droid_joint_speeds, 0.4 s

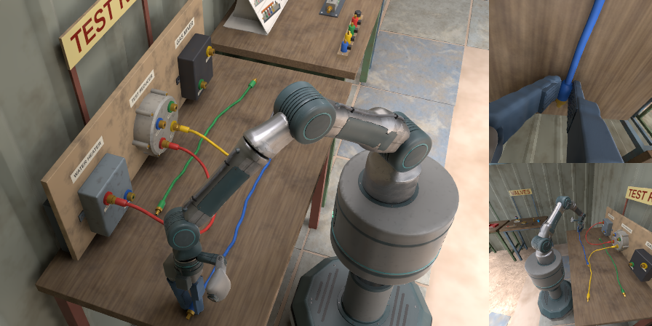R joints -49 47 83 20 49 -53, 409 535 15, -17 21 -96, -98 0 17, 16. Torso joints 130. Base. Camera 58 1132 1259, 24 -64 -73, -94 -34 0

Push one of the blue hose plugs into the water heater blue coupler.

[0.02, -0.15, 0.03, -0.04, 0.09, 0.08, 1.00, 0.000, 0.000, 0.000, 0.000]
